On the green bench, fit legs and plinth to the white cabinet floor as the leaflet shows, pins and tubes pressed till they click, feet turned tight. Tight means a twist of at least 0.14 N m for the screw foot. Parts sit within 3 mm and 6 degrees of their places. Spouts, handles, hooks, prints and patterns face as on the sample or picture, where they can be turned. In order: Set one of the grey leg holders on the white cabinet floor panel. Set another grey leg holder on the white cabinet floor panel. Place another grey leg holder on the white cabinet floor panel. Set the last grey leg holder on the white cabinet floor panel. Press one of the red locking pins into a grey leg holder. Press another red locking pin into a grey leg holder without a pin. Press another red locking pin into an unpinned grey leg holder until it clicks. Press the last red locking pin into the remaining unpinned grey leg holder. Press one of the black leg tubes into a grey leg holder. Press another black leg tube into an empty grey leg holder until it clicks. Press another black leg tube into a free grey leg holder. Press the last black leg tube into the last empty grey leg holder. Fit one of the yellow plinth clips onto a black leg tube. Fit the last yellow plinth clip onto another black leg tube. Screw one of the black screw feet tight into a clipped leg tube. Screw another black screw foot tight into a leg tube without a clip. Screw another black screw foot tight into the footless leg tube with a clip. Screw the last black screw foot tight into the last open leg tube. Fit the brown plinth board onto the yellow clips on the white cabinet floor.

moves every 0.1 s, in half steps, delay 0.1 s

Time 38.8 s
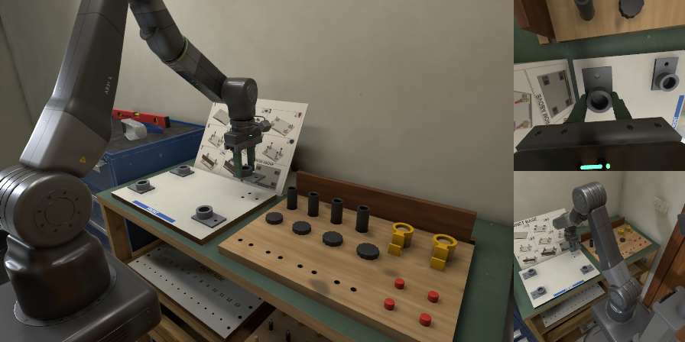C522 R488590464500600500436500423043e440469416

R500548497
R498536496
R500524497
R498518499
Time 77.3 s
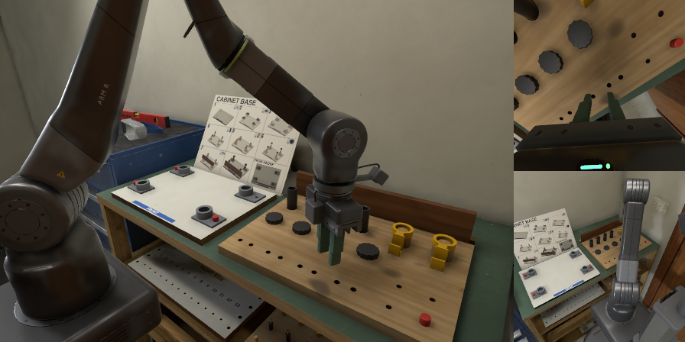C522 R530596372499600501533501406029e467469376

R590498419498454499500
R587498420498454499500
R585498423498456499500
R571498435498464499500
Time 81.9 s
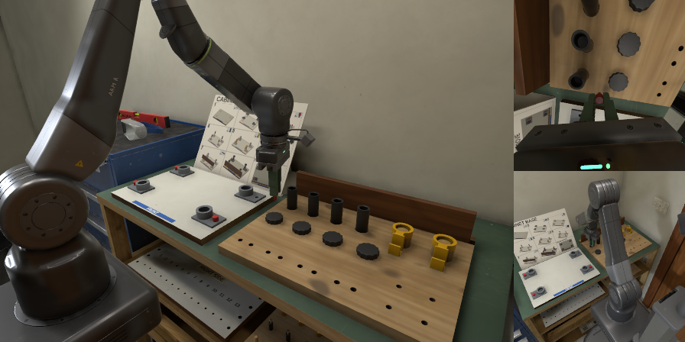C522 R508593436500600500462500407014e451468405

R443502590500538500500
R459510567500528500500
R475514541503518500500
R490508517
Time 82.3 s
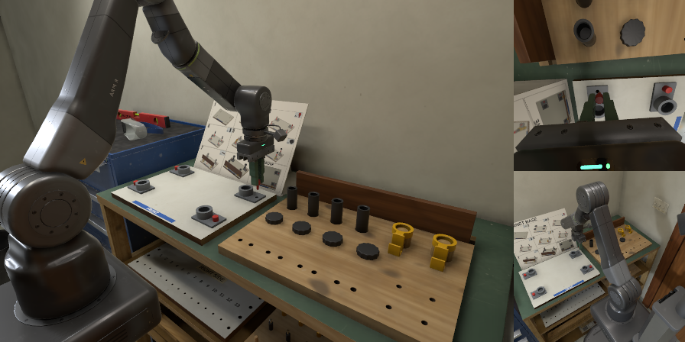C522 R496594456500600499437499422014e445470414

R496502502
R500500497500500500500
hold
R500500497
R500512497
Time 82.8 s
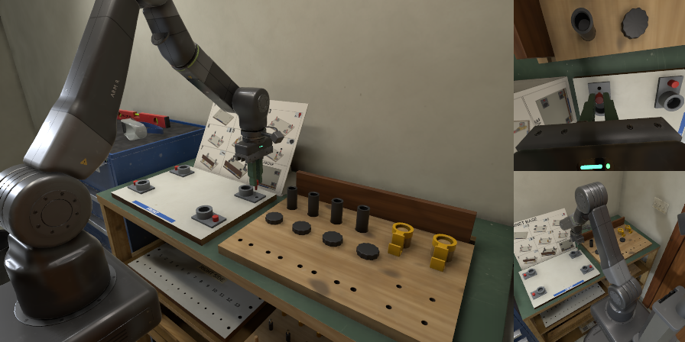C522 R495595458500600500436500423014e445471416

R500524497
R501524498
R498518499
R498518499
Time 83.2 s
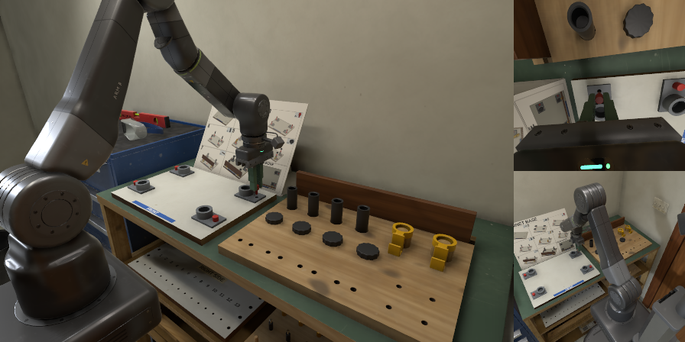C522 R496599458500600500436500423014e447472418

R498520499
R500522497
R500524497
R498526499
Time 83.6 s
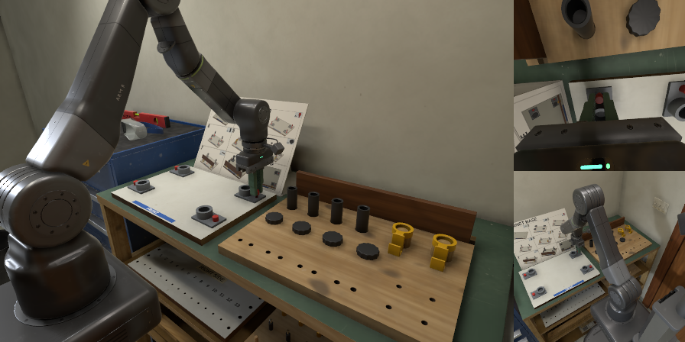C522 R495603458500600500436500423014e448474420

R498526499
R498522499
R498516499
R498506499
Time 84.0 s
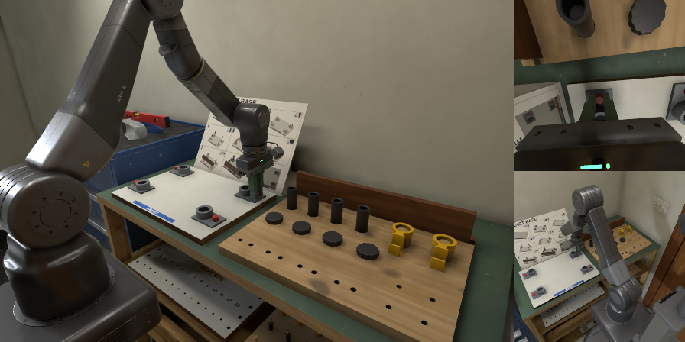C522 R495605458500600500436500423014e449476421

R498494499
R498492499
hold
hold
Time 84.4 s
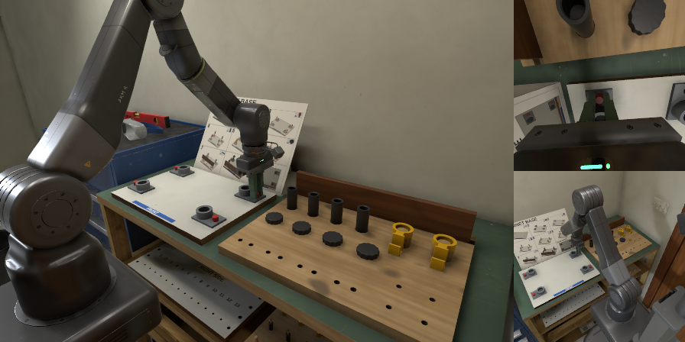C522 R495605458500600500436500423014e449475421

R498492499500500500515
hold
hold
hold
hold
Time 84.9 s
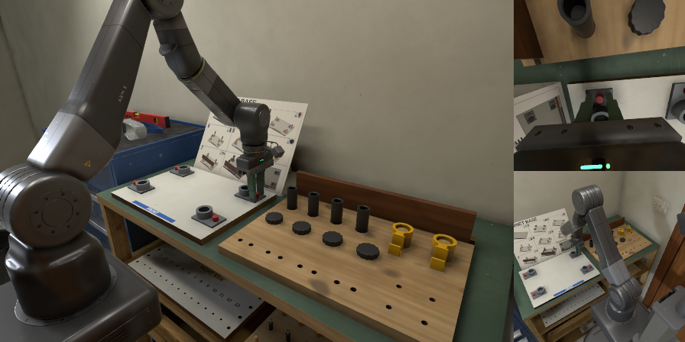C522 R495605458500600500436500423029e448475421

hold
R500490497
R500472497
R506458492500486500514
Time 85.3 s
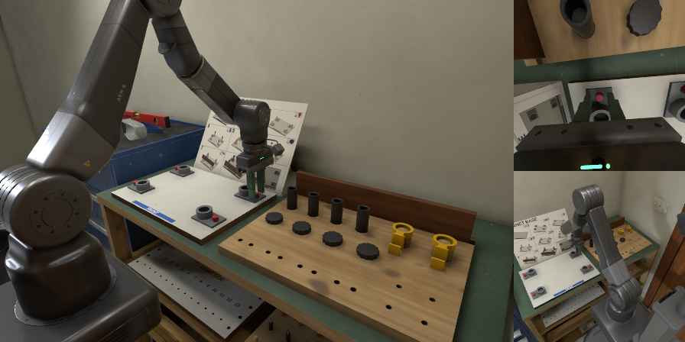C522 R495604458500600500436500423029e448475420

R519450484500462500500
R530456479500444500500
R535468476500434500500
R535478476500432500500
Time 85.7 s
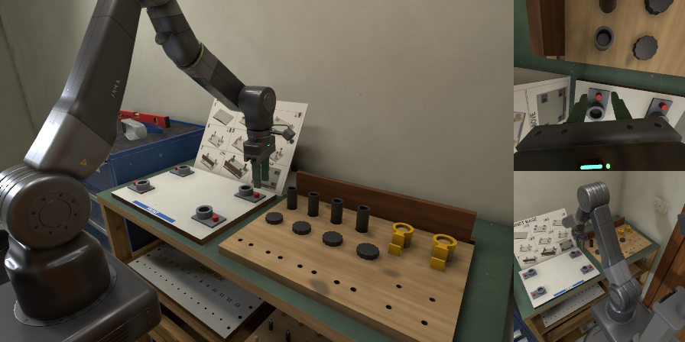C522 R500593454500600500463500407043e447470414

R535480476500432500500
R533480474500432500500
R534480473500432500500
R536480474500432500500
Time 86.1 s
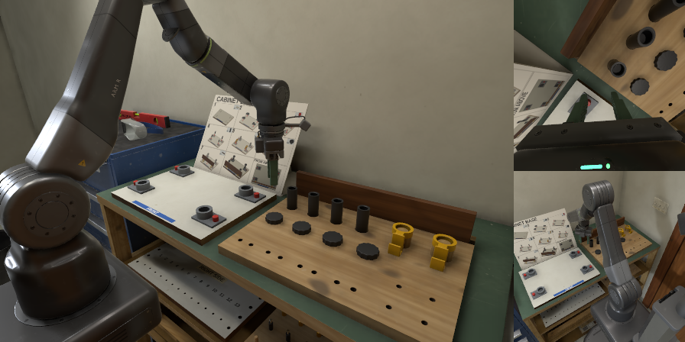C522 R508589449500600500514500401043e450470410

R535480476500432500500
R533482474498432499500
R532484476500436497500
R526494481500446500500
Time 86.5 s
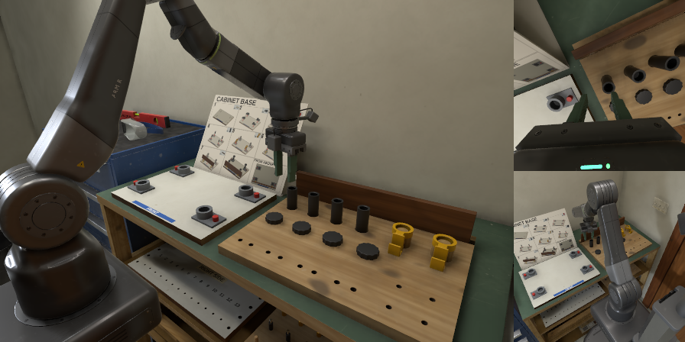C522 R516585444500600500561500421043e453469407

R518504486500462500500
R510508493500478500500
hold
hold
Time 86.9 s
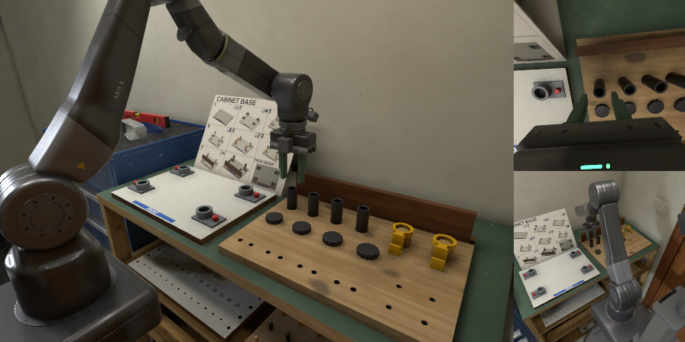C522 R520586441500600500579500439043e455470406

hold
hold
hold
R498500496
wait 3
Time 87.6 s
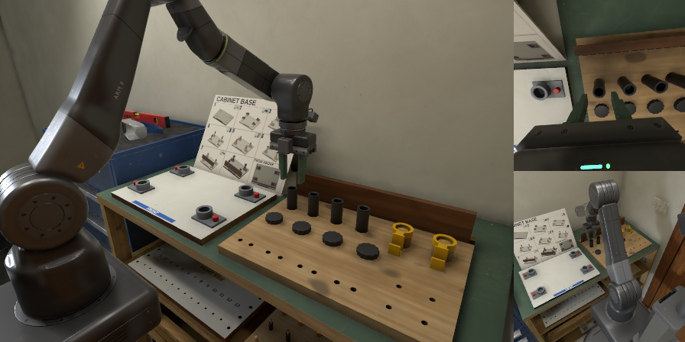C522 R520586441500600500579500439043e455470406

R498516499
R498534499
R500540500
R499538502
R498538499
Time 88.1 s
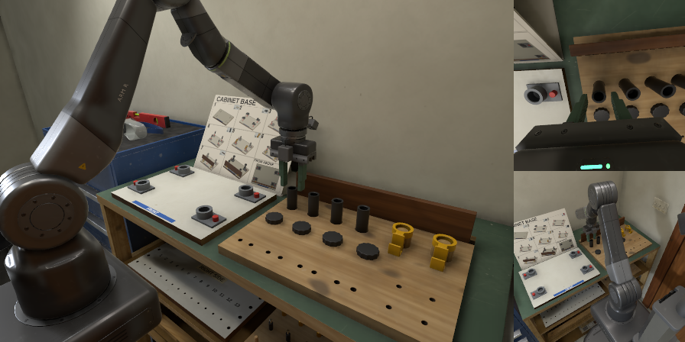C522 R520592441500600500579500438043e458473408

R497532498501500498460
R497518498501500498460
R498504499500500500460
hold
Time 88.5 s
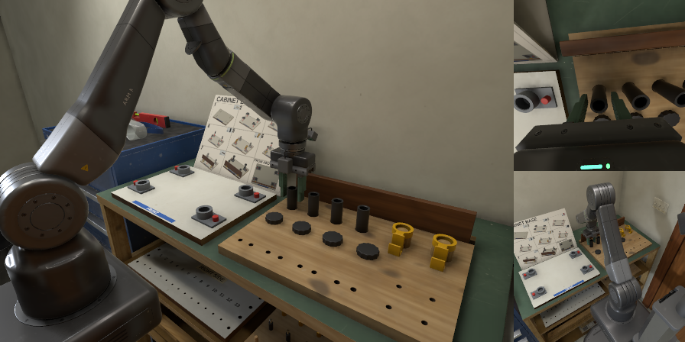C522 R520599441500600500579500438043e460476410

R498498499500500500472
hold
R497494500
R499478502
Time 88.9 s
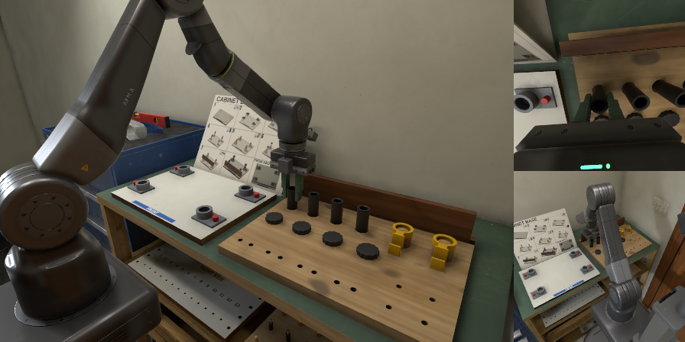C522 R520599441500600500579500438027e461476410

R492460501
R460454511
R424456524
R397470534
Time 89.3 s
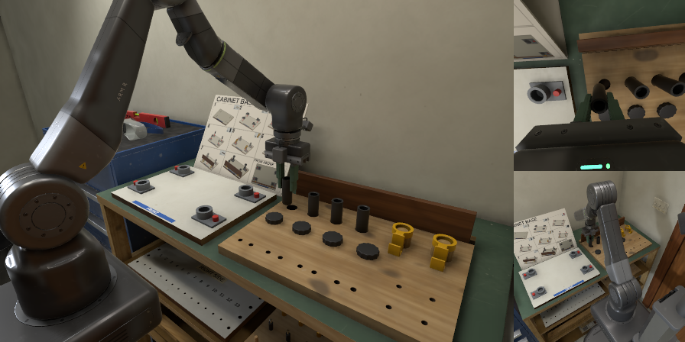C522 R514591443500600500579500438027e456472408

R386486539500502500500
R383494539
R383496537
R384496538
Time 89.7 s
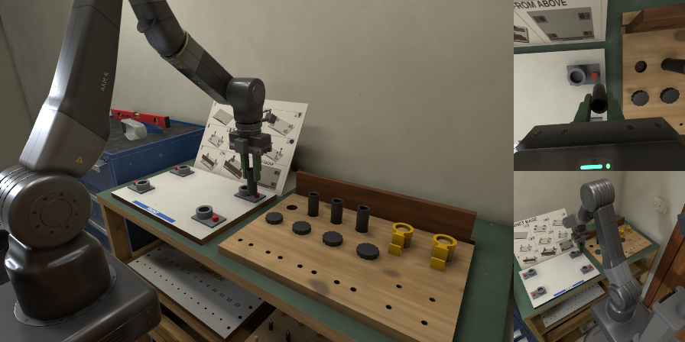C522 R489588452501600500578499438027e441465408

R383496539
R383496539500502503500
R383494539
R384494538
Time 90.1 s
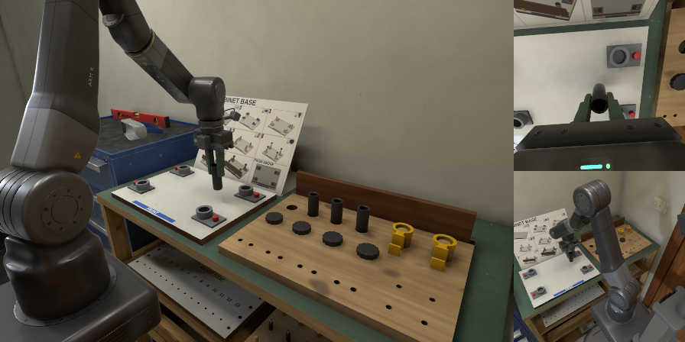C522 R464587460500600500578500437027e427462409

R383496539
R382496538500502500500
R383494537
R384494538
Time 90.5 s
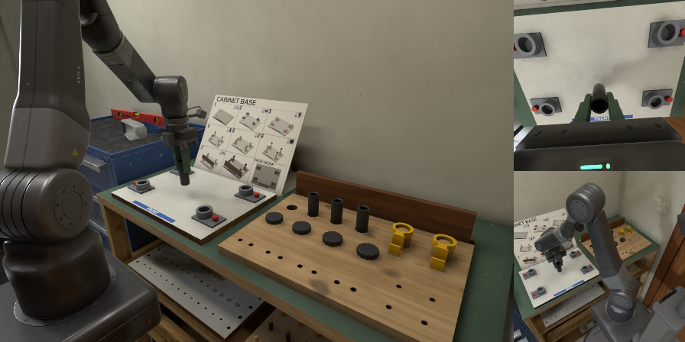C522 R438587469501600499577499436027e415461410

R386496539
R389496538
R396496536502502501500
R419496528
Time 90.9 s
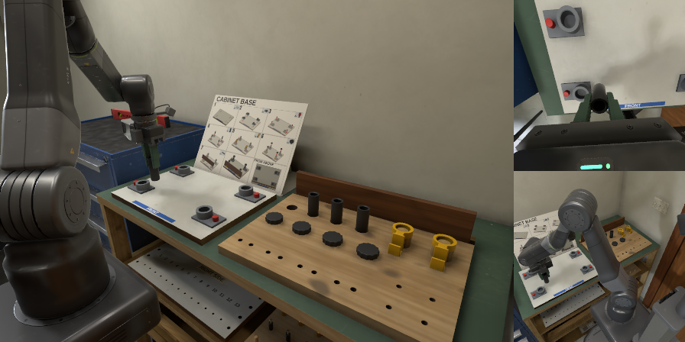C522 R413586477501600500577499436027e404461412

R447498519
R477498508
R493498503
hold
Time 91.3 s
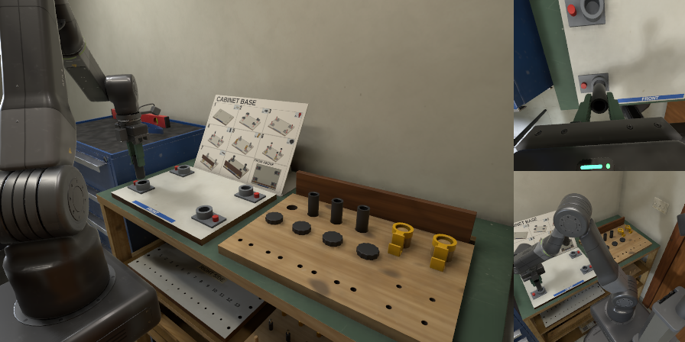C522 R403586481501600500577500436027e399463414

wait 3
R504498498
R505498496
hold
hold
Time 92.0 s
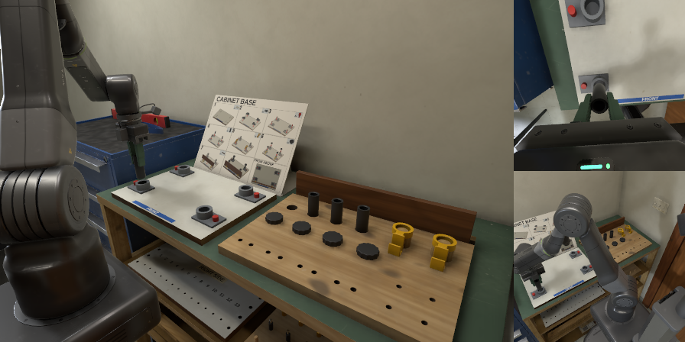C522 R404586481500600500577500436027e399463414

hold
R501508498
R502516497
R502520497
R501518498
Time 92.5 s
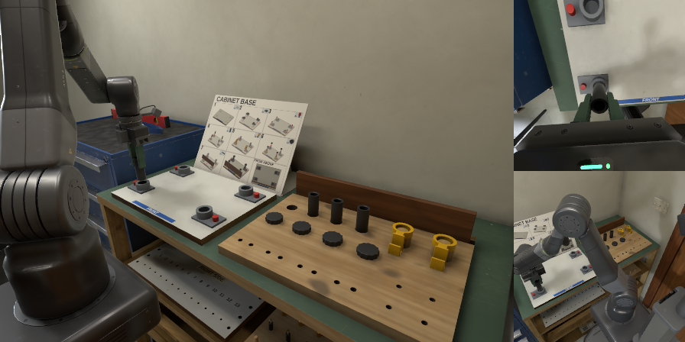C522 R404587481500600500577500436027e399463415

R501524498
R501528498
R502528497
R500524497
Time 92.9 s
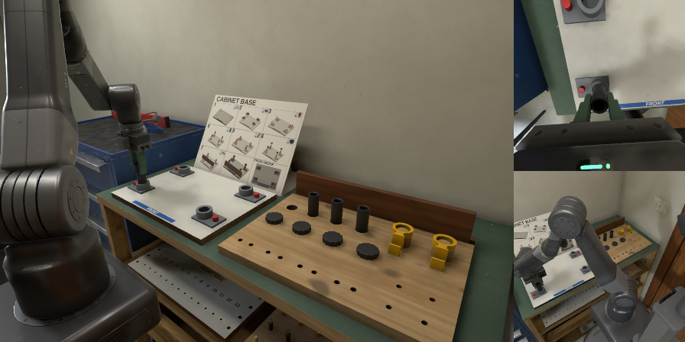C522 R404592481500600500577500436027e398466419

R501522496
R502530497
R502532497
hold
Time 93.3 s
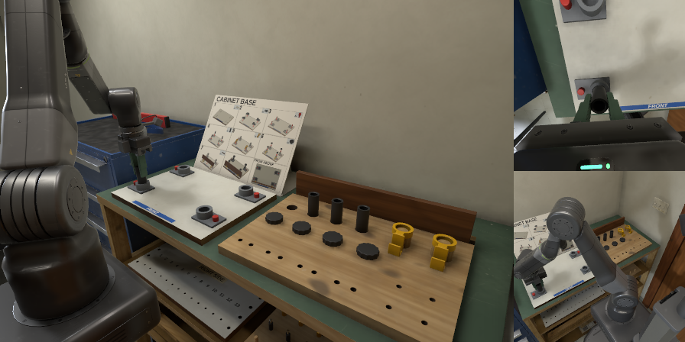C522 R404595481501600501577500436027e398466421

hold
hold
R502510497
R502498497
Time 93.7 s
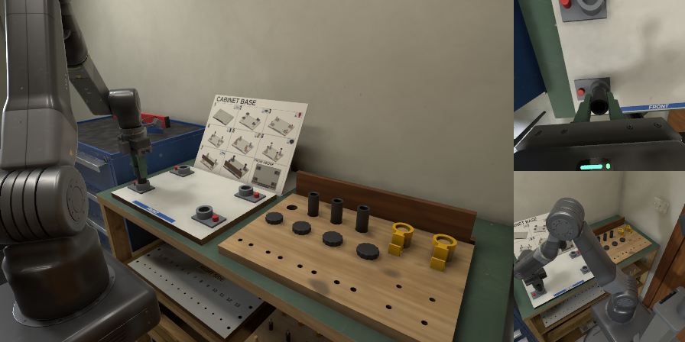C522 R404595481501600501577500436027e398467421

R502494497
hold
hold
R502494497499500502516
hold
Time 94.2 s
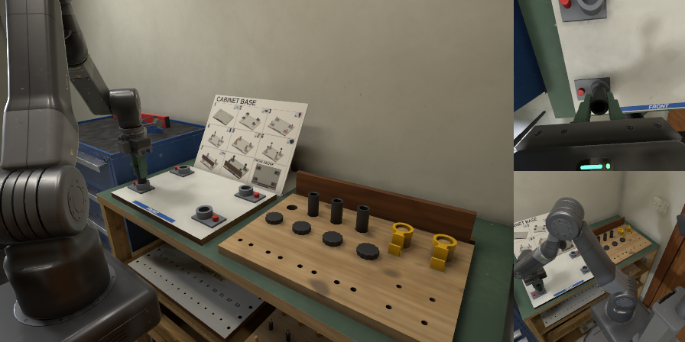C522 R404595481500600501577500436027e398466420

hold
hold
hold
R500498497
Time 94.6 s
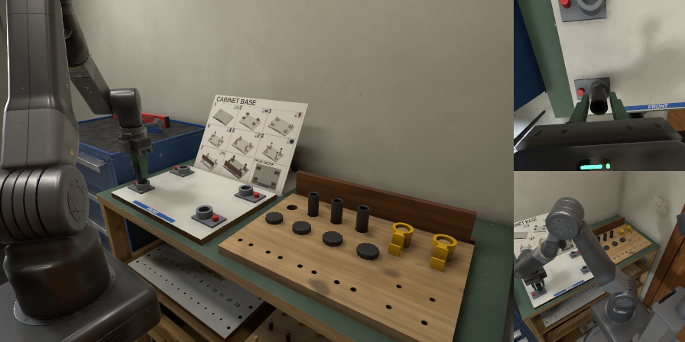C522 R404595481500600500577500436043e398466420

R500490497
R500470497
R505446496
R512428494
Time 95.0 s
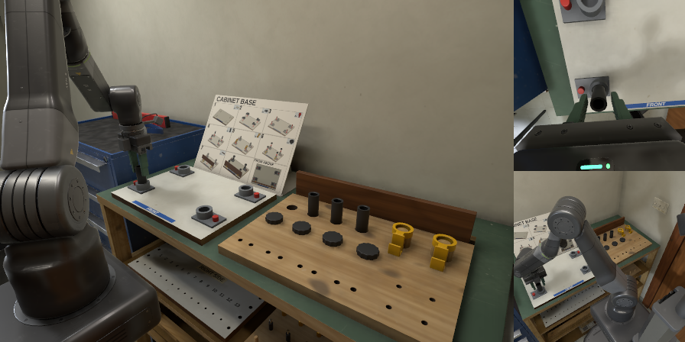C522 R404593481500600500577500436043e399465418

R536428484
R573446471
R601472459
R612494457
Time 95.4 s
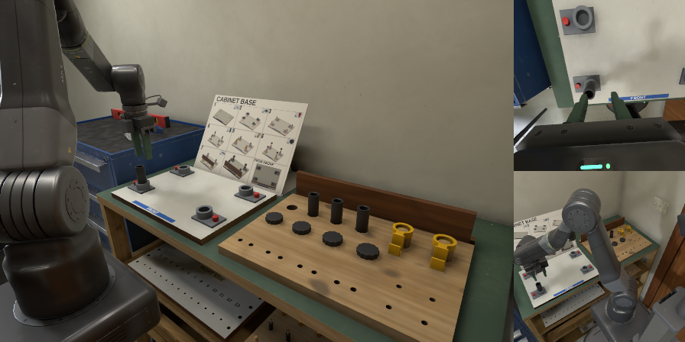C522 R412578477500600500577500436043e404459407

R613506455498498499500
R613508456
R614510454
R614510454
